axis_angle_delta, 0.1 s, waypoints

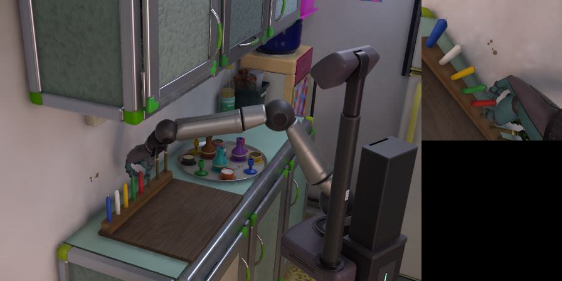R 542 455 119, 22 -26 -94, 76 65 0, 24, tips 15 28 124, 24 66 125, 6 66 125, -10 40 66, -22 39 60. Base. Camera -867 1236 976, 72 -55 -41, -60 -80 3

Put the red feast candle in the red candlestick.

position: 0.0 0.0 -0.6; gripper: 1.3; thumb: 0.0 0.6 0.0; index: 0.0 -0.5 0.0; middle: 0.0 -0.7 0.0; ring: 0.0 0.0 0.0; little: 0.0 0.0 0.0
base: 0.1 0.0 0.0
